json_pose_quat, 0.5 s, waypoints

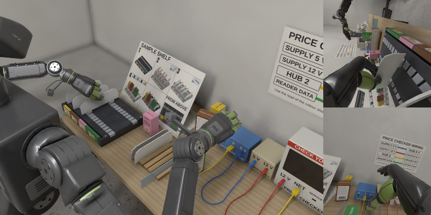R 482 -369 263, 64 26 -73, 76 -35 54, 96, tips 15 -12 123, 21 106 124, 4 106 125, -13 107 122, -28 104 102. L 502 224 110, 69 -19 -70, 21 98 -6, 0, tips 15 -39 124, 23 -52 126, 6 -53 125, -10 -43 56, -22 -42 51. Base. Camera -190 -676 887, 63 49 -61, 62 -79 0
{"right": {"position": [0.482, -0.369, 0.263], "rotation": [0.094, 0.741, 0.561, 0.358], "gripper": 0.096, "thumb": [0.015, -0.012, 0.123], "index": [0.021, 0.106, 0.124], "middle": [0.004, 0.106, 0.125], "ring": [-0.013, 0.107, 0.122], "little": [-0.028, 0.104, 0.102]}, "left": {"position": [0.502, 0.224, 0.110], "rotation": [0.381, 0.086, 0.918, -0.067], "gripper": 0.000, "thumb": [0.015, -0.039, 0.124], "index": [0.023, -0.052, 0.126], "middle": [0.006, -0.053, 0.125], "ring": [-0.010, -0.043, 0.056], "little": [-0.022, -0.042, 0.051]}, "base": [0.000, 0.000, 0.000]}

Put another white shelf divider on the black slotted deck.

{"right": {"rotation": [0.094, 0.740, 0.562, 0.357]}, "left": {"position": [0.503, 0.224, 0.100], "rotation": [0.368, 0.072, 0.924, -0.076], "thumb": [0.017, -0.052, 0.119], "index": [0.022, -0.045, 0.123], "middle": [0.005, -0.047, 0.122], "ring": [-0.010, -0.042, 0.057]}}
